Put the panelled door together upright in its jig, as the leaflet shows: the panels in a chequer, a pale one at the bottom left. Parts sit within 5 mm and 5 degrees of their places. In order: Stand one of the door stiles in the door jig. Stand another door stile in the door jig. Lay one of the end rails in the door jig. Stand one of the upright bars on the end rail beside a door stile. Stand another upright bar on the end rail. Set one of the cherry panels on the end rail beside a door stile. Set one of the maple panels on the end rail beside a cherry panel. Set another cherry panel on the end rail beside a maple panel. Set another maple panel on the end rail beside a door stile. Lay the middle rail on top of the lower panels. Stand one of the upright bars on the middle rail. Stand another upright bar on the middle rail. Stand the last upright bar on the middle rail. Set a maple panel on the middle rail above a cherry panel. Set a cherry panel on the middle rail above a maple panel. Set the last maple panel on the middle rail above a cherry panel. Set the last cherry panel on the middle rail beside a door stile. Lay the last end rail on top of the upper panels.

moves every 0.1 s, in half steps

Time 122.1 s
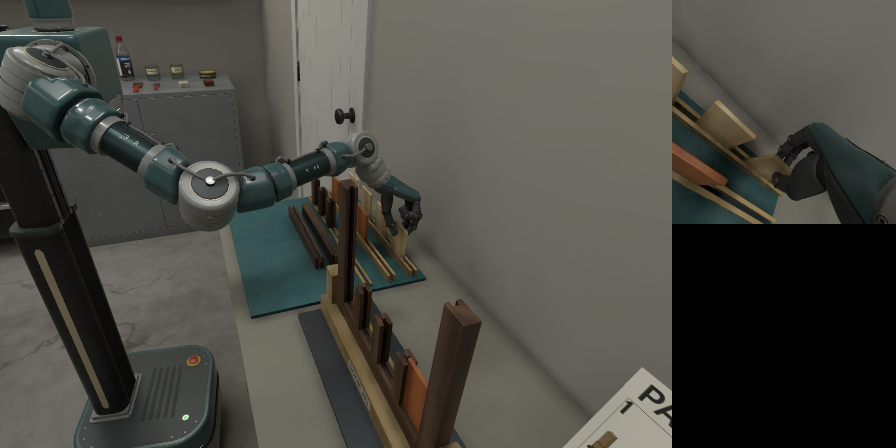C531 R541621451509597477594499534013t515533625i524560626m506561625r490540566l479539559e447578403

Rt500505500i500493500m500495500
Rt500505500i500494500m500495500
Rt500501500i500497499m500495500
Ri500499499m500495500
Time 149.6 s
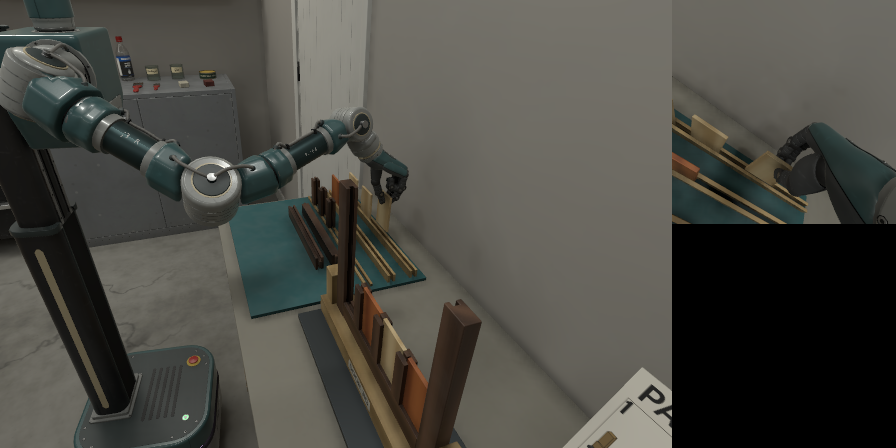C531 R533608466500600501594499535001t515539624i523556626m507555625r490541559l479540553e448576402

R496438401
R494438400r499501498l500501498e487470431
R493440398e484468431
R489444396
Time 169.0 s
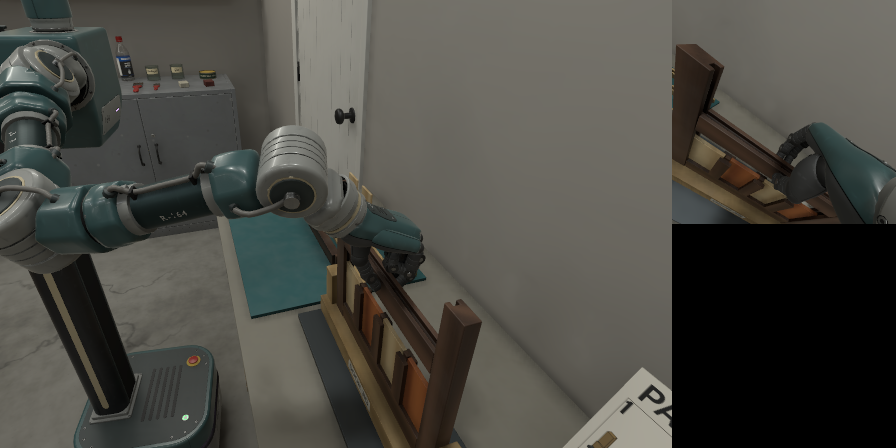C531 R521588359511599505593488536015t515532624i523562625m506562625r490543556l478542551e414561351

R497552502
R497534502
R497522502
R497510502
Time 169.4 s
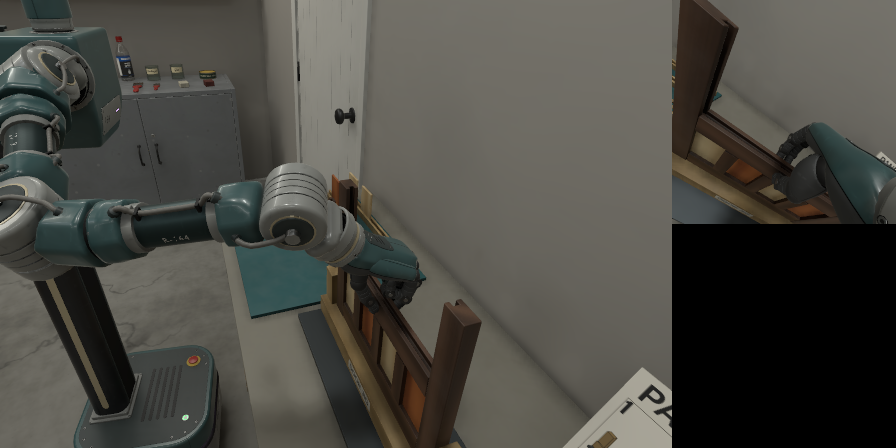C531 R521597359511599505593488535015t515532624i523562625m506562625r490543556l478542551e413563351

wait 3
Rt501513496i499493498m500495499
Rt500504499i500498500m500498500
Rt500499500i500501500m500501500
Rt500499500i500501500
Rt500498500i500502500m500502500
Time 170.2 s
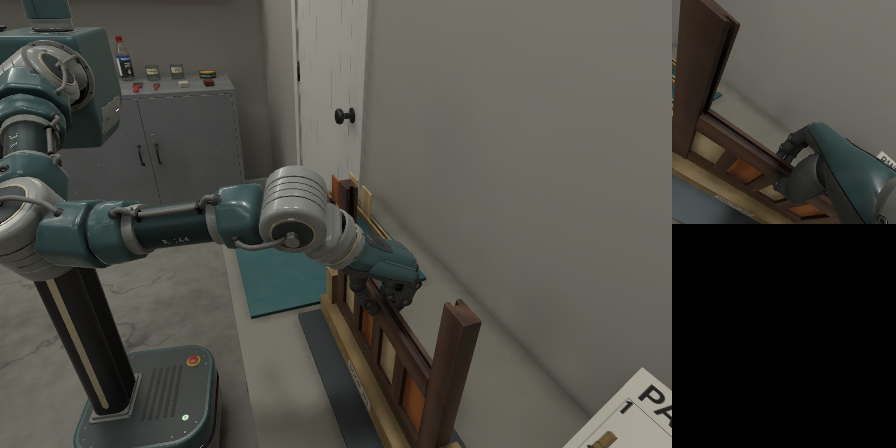C531 R521597359511599505593488535018t515530624i524563625m507563625r490543556l478542551e412563351

Rt500498500i500502500m500502500
Rt500494500i500506500m500506500r500499501l500499501
Ri500506500m500506500r500497503
Ri500505500m500505500r500498506l501498505
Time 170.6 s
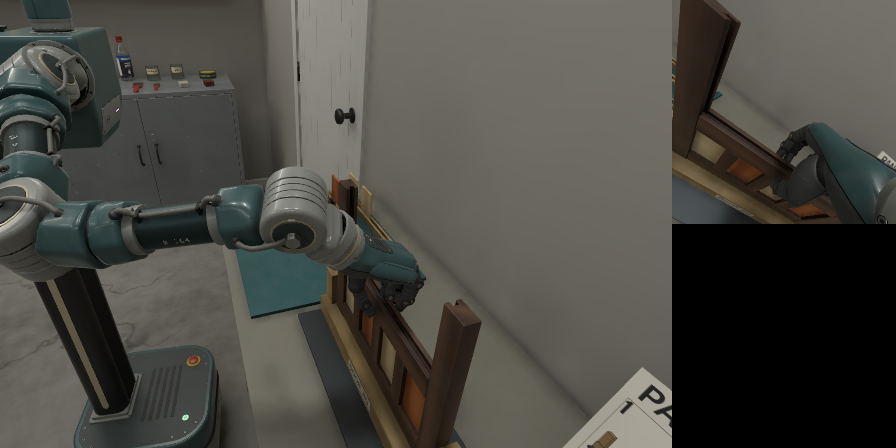C531 R521597359511599505593488535029t515525624i524569626m507568625r490541557l478541552e412563351

Rr500499506l501499504
Rt500499501
Rr500500502l500500502
Rt500499500r500500502
Rr500500502l500500502
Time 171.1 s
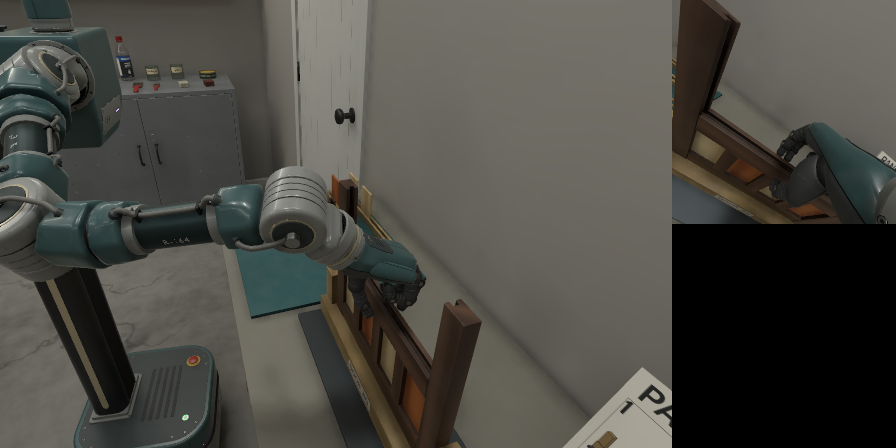C531 R521597359511599505593488535033t515523624i524571626m507571625r490540564l478539557e412563351

Rr500500502
Rl500500502
R497492502r500500501
R497478502
R496456508l501500501
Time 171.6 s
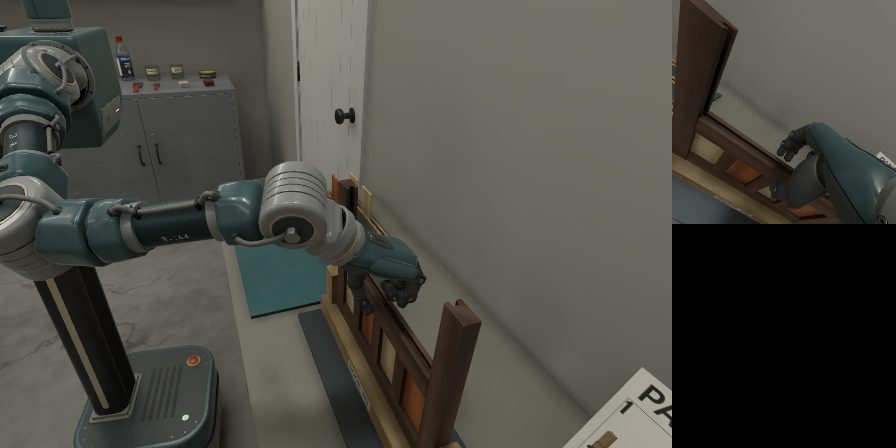C531 R521595359511599505593488535033t515522624i524571626m507571625r490540566l478539559e413563351

R495432521
R492416542497500499500
R490408563493500500500
R490408577491500501500
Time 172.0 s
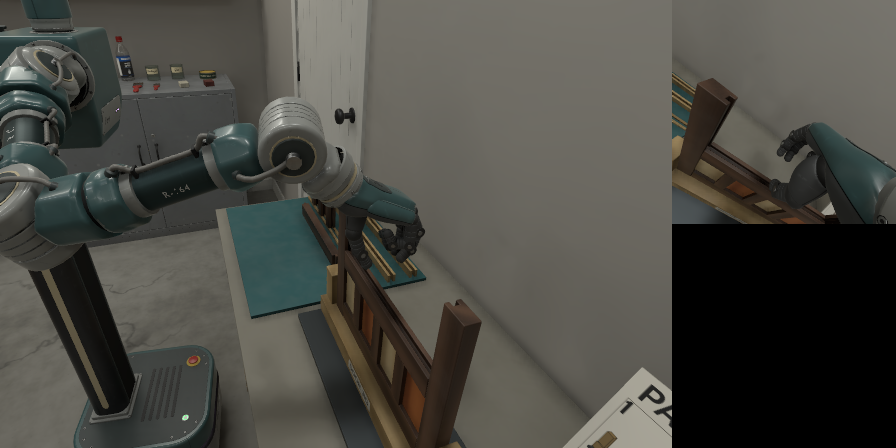C531 R520581365511599503593489535033t515522624i524571626m507571625r490540566l479539560e414559350

R490408584491500501500
R489412587494502502500
R487416591493502500500
R484430598493500500500
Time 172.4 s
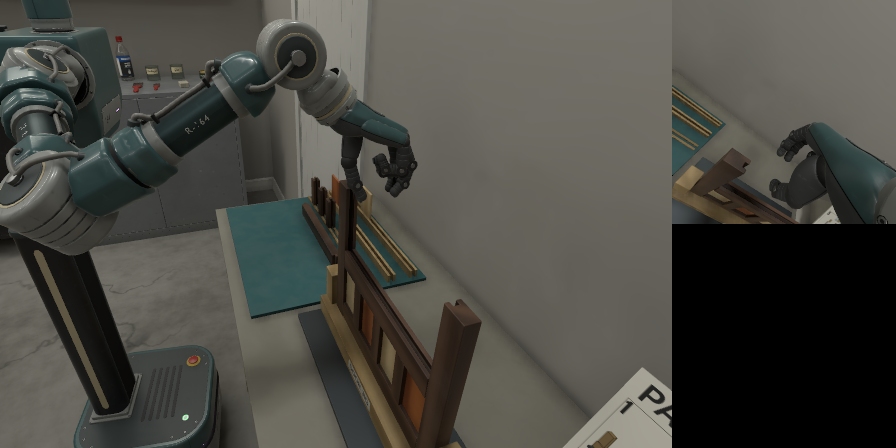C531 R517562384511599496593491535033t515522624i524571626m507571625r490540566l479539560e421556354

R482448609493500500500
R481474614494500502500
R479500618494500502500
R478522617494500502500
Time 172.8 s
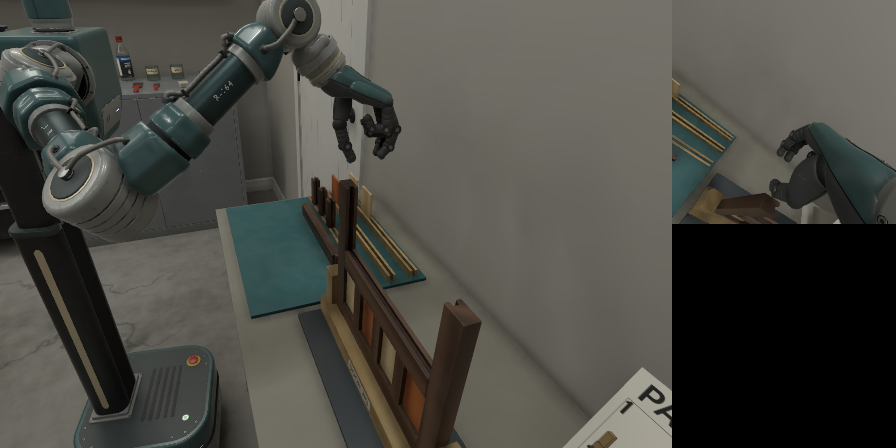C531 R514558407510599491593494535033t515522624i524571626m507571625r490540566l479539560e430557361

R477534615496500501500
R477542612496500501500
R478550610496500501500
R478556607493500500500e528526544
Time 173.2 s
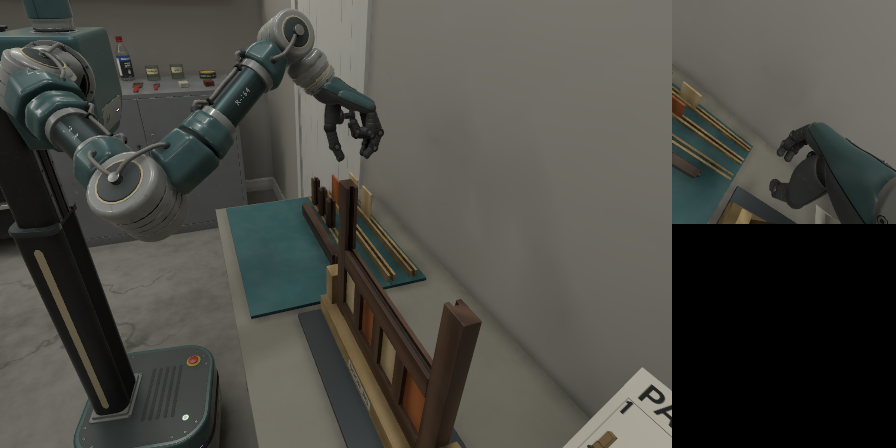C531 R510565426510599489594495535033t515522624i524571626m507571625r490540566l479539560e437562369

R479562604
R479566601496500501500
R480570598494502502500
R480570598493502500500
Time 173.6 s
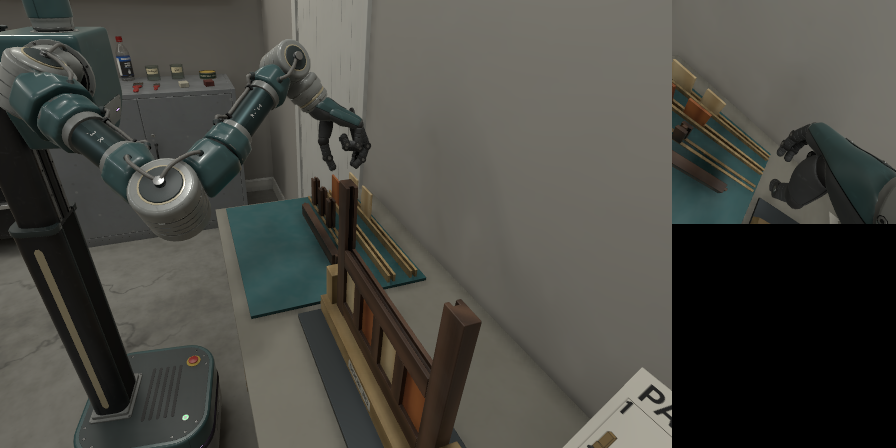C531 R506580448509598484594497534033t515522624i524571626m507571625r490540566l479539560e442568380

R481570600494500499500
R480570598494500499500
R482570597493500500500
R482570597
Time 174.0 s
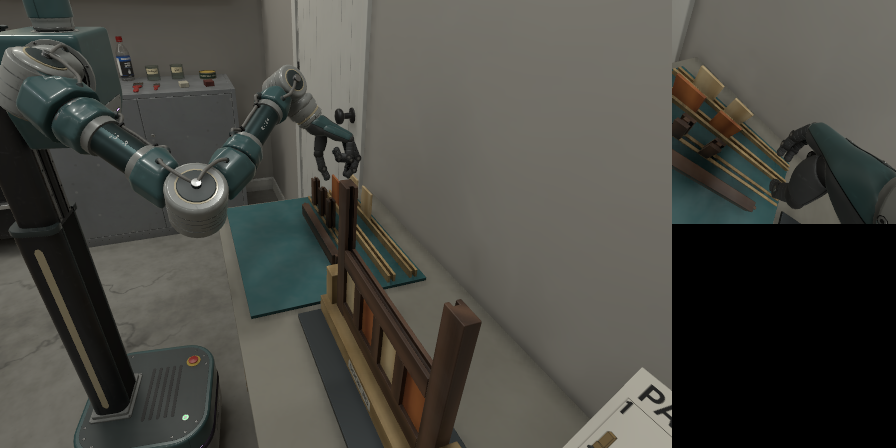C531 R502594467509597480594498534033t515522624i524571626m507571625r490540566l479539560e446576394

R482570597496500501500
R480570588496500501500e506526569
R485568573494500499500e501522558
R489560548e497520538
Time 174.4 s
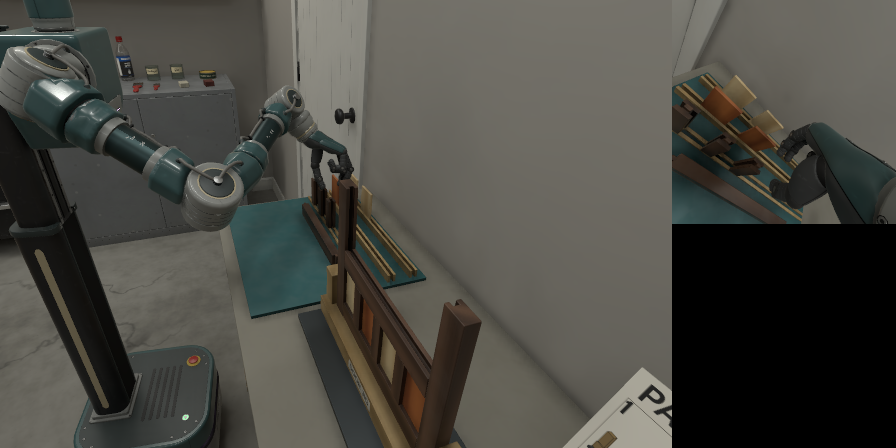C531 R499608484509597477594500534033t515522624i524571626m507571625r490540566l479539560e447581408

R492548524
R495530506500500500500
R497512499
hold
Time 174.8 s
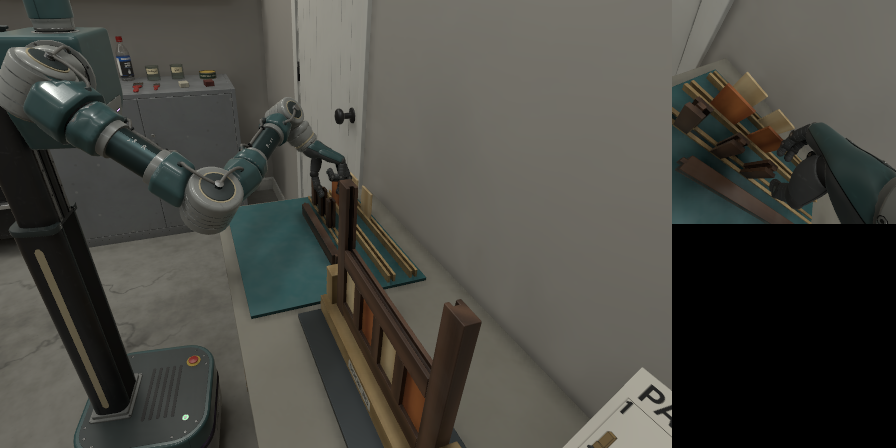C531 R499614485509597477594500534033t515522624i524571626m507571625r490540566l479539560e446584411

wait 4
R498500501
hold
R498500501
hold
hold
R498508501
R498520501500502500500
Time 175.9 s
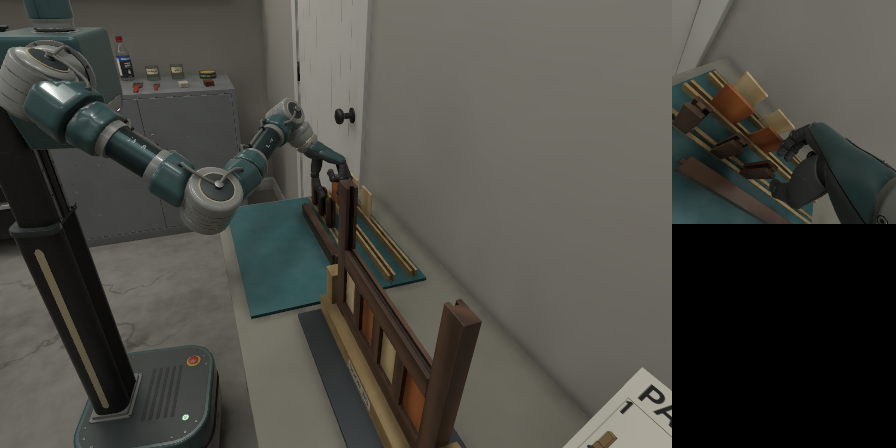C531 R499615485509597477594500534033t515522624i524571626m507571625r490540566l479539560e446584410

R498532501
R497534502
R497532502
R498524501
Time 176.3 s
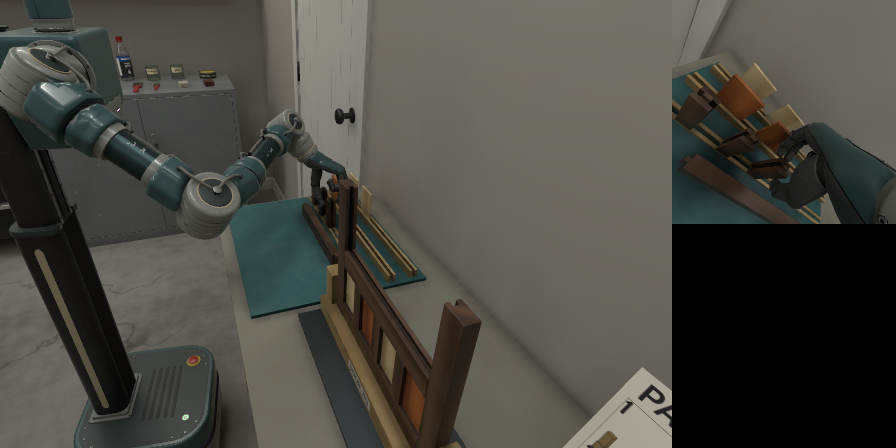C531 R499621485508597476594500533033t515522624i524571626m507571625r490540566l479539560e444587410

R498514501
hold
hold
hold
Rt500504500i500495500m500495500
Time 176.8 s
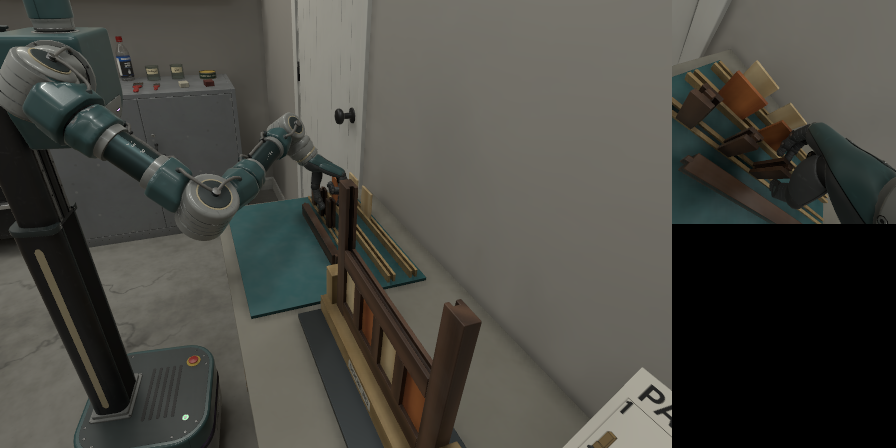C531 R499623485509597477594500533033t515523624i524571626m507571625r490540566l479539560e443588410

hold
Rt500504500i500494500m500495500
Rt500504500i500494500m500495500
Ri500494500m500495500
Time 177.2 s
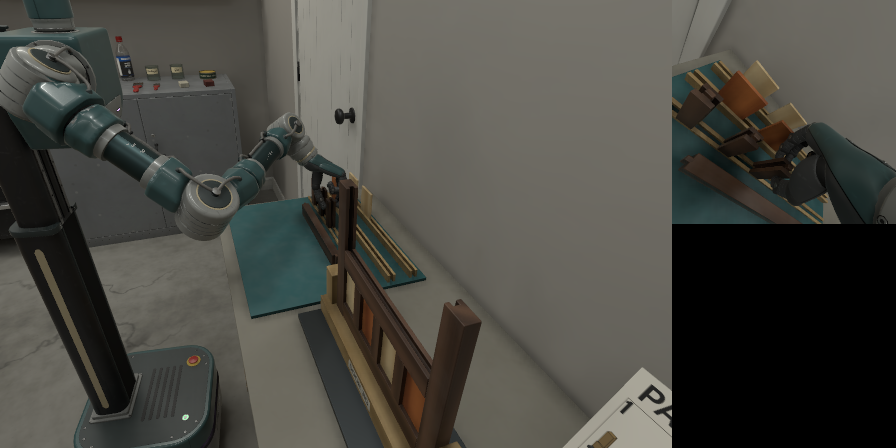C531 R499623485509597477594500533020t515528624i524563626m507564625r490540566l479539560e443588410

Rt500503500i500494500m500495500
Rt500504500i500494500m500494500
Rt500501500i500498500m500499500
Rt501507498i499497498m499498498r500500499l500500499
